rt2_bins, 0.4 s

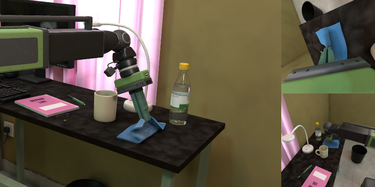R 735 -234 54, 1 -45 -89, -1 89 -45, 4. Camera -153 -705 419, 84 47 -27, 50 -86 8

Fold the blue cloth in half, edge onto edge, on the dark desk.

0 130 84 120 147 129 131 255
